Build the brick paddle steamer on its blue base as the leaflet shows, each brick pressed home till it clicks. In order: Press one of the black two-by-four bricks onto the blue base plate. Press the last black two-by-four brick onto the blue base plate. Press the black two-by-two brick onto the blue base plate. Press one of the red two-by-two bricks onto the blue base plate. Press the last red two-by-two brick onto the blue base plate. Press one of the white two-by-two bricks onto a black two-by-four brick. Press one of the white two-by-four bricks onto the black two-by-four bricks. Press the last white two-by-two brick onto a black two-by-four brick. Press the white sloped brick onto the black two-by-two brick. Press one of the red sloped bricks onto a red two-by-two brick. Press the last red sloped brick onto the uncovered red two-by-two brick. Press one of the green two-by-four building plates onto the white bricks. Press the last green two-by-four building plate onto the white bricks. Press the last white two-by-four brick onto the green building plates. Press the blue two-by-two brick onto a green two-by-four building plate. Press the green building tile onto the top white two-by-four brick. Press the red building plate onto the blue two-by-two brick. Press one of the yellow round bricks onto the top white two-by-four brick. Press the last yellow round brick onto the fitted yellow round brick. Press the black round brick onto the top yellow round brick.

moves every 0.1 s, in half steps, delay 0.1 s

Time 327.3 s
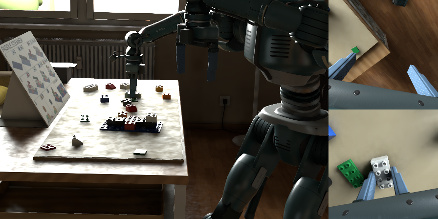C514 R475624781500600500507500600031e544541794 L524568601499600500561501421110e587531564

hold
hold
R500490500
R500472500
R500460500
R500458500
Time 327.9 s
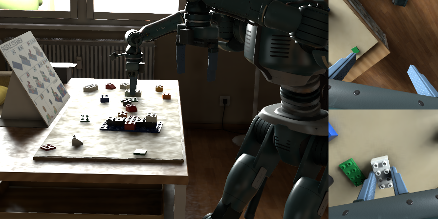C514 R475622781500600500507500600030e544541794 L524568601499600500561501421110e587531564

R500470500
R500486500
hold
hold
R502498479e502506501
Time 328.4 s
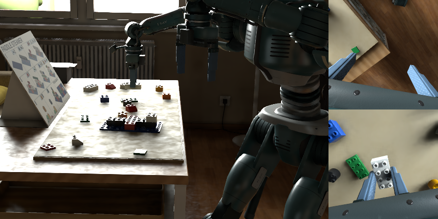C514 R475615781500600500507500600030e546540794 L524568601499600500561501421110e587531564

R504496454e496506500
R505494426e488502498
R505492403e479498496
R507492391e465506493
R509492387498502499500
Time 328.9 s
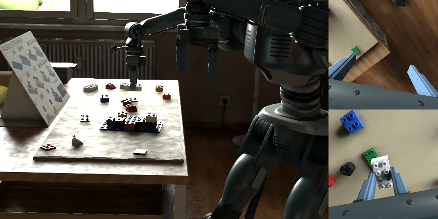C514 R476614766500600501507499600030e543540794 L524568601499600500561501421110e587531564

R507490387
R509492387
R507490387500502500500
R508492385e426520468
R508492385
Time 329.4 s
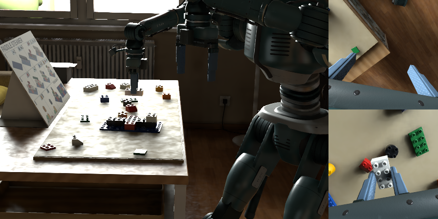C514 R479612736500600500508500600030e529542790 L524568601499600500561501421110e587530563

R507490387498502499500
R509490387
R511492388
R509490387
R507490387
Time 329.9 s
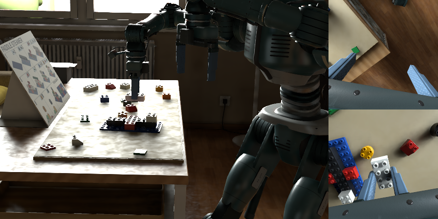C514 R481609706500600500510500600030e508546776 L524568601499600500561501421110e587531564

R508494389498502499500
R508498398
R506506424
R504514454
R501512480
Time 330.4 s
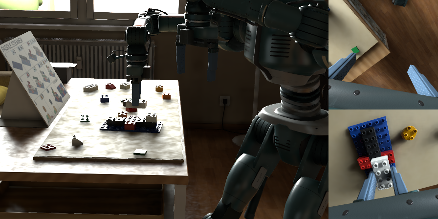C514 R483609679501600500510500599030e491550754 L524568601499600500561501421110e587531564

hold
hold
hold
R500514500e499496497
R500528500499500502500
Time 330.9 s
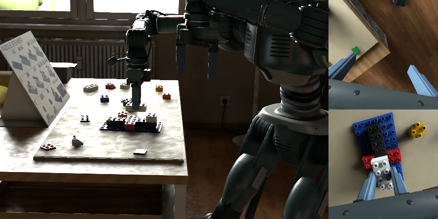C514 R484610677501600500510500599030e490551752 L524568601499600500561501421110e587531564

R500534500
R502532501
R500520500
R500510500
hold
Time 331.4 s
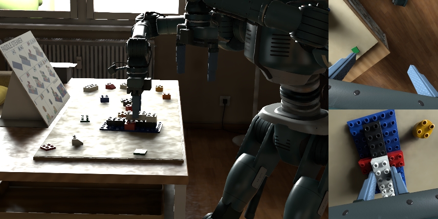C514 R484617677500600499510500599030e490552751 L524568601499600500561501421110e587531564

hold
R502502501
R504500502
R504500500
R503502499
R501504498
R500506500
R500514500
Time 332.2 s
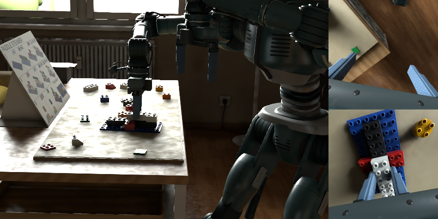C514 R484617677500600500510500599030e490552751 L524568601499600500561501421110e587531564

R500522500500498500500
R497526501501498503500
R497528501501500503500
R499526502503500499500
R500526500503500495500
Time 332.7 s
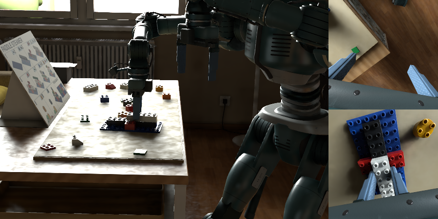C514 R484618677499600500510500600030e490553751 L525568601499600500561501421110e587531564

R500526500498500495500
R500526500493500496500
R500526500496500498500
R500524500501500498500
R500512500
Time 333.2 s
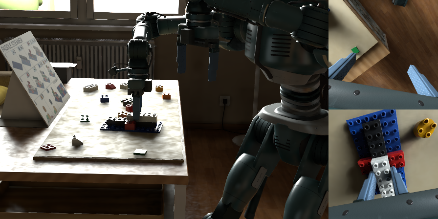C514 R484618677500600499510501600030e490553752 L525568601499600500561501421110e587531564

R500502500
R500500500
hold
hold
hold
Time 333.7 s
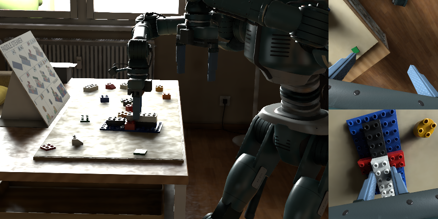C514 R484618677500600499510501600030e490553751 L524568601499600500561501421110e587531564

R499500502500500500515
hold
R500500500
hold
R500496500
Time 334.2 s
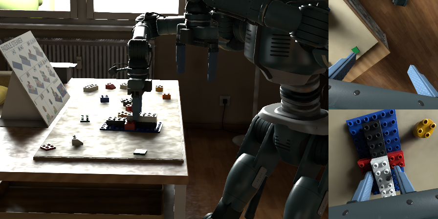C514 R484618677500600499510501600045e490553752 L524568601499600500561501421110e587531564

R500480500
R499460506
R496450534500502500500
R491452565500506500500
R488472593501508498500
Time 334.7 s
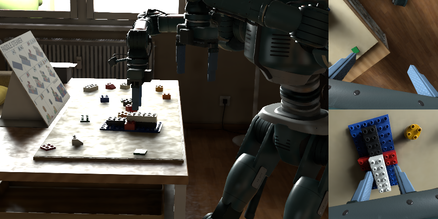C514 R484610682500600499511501599045e491550755 L524568601499600500561501421110e587531564

R485492607501508498500
R485506610500508500500
R486508612502510501500
R486510612502510501500
R485510612500510500500e577488560
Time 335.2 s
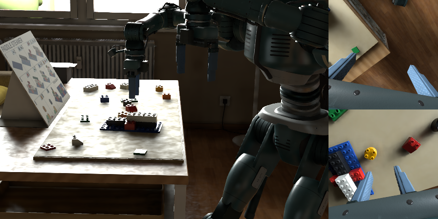C514 R480608710500600500519500598045e508546777 L524568601499600500561501421110e587531564

R485510612501510498500e575494551
R485508612501510498500
R485508612502510501500
R486508612502510501500
R486508612500510500500
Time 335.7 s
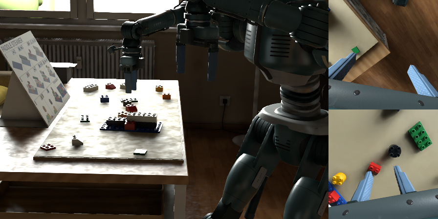C514 R476611740500600500528500596045e528543789 L524568601499600500561501421110e587531564

R485508612500512500500e550494517
R485508612502512501500e539498511
R485508612502510501500e528500508
R486508612503510499500e520502506
R486508612500510500500
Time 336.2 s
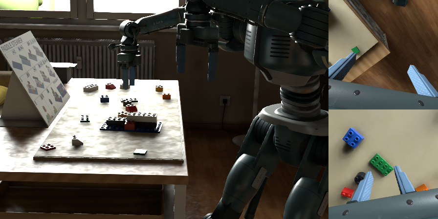C514 R471613769500600500538500593045e540541793 L524568601499600500561501421110e587531564

R485510610500510500500
R485510610502510501500
R485508610502510501500e492508498
R485508610502510501500e484514496
R485508607500508500500
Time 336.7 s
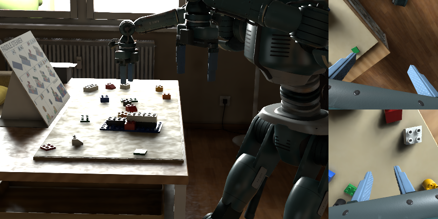C514 R468615799500600500546500589045e541542794 L524568601499600500561501421110e587531564

R486506601502506501500
R489506578502506501500
R491504552
R493502526
R498500508
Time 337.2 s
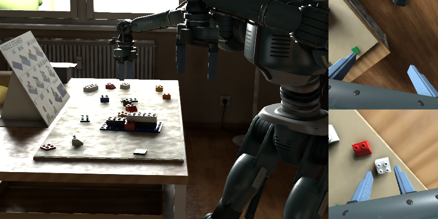C514 R465617820500600500550500586045e532545791 L524568601499600500561501421110e587531564

hold
hold
hold
hold
R499516497501502498500
R498532495
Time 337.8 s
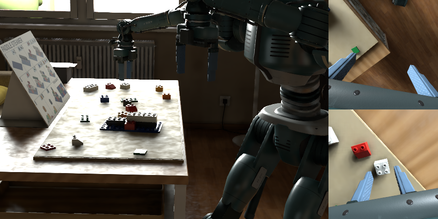C514 R465617820500600500550500586045e532545791 L524568601499600500561501421110e587531564

R497538496
R498532499
R500520500
hold
hold
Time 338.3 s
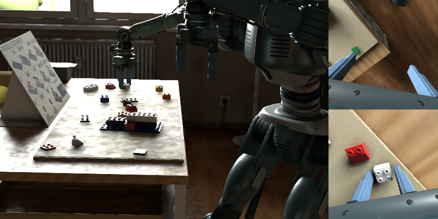C514 R464624819501600500551499586045e529546790 L524568601499600500561501421110e587531564

hold
R500500500500500500460
R500500500500500500460
R500500500500500500460
R500500500500500500464
hold
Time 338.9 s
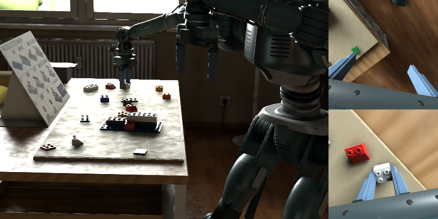C514 R464624819501600500551499586031e529546790 L524568601499600500561501421110e587531564

hold
R500490500
R500472500e512498504
R500460500e515498506
R500458500
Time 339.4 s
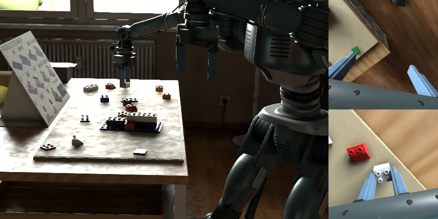C514 R464622819500600500551499586030e530546790 L524568601499600500561501421110e587531564

R500470500
R502486501500500500500
hold
R500500500
hold
